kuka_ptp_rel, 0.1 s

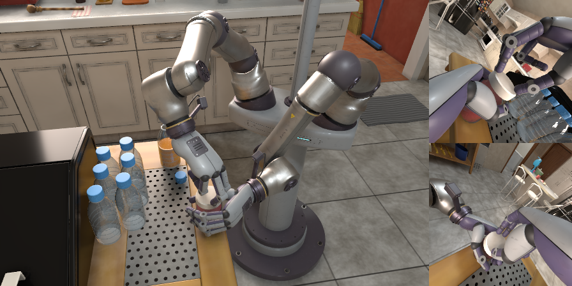R joints -17 54 48 10 61 -57, 643 -41 940, -1 -1 -100, 38 92 -2, 37, tips 16 28 137, 25 80 137, 6 84 137, -11 28 75. L joints -18 63 105 -12 -61 73, 657 -77 880, 33 -94 -11, -94 -34 4, 17, tips 16 -32 135, 24 -67 136, 6 -63 134, -14 -71 132. Camera 1101 208 1491, -70 -35 -62, -44 90 -1

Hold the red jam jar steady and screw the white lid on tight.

R: PTP_REL {A1 0.06, A2 -0.50, A3 1.09, A4 0.25, A5 -0.91, A6 0.22}
R: GRIP(22.7)
L: GRIP(2.2)
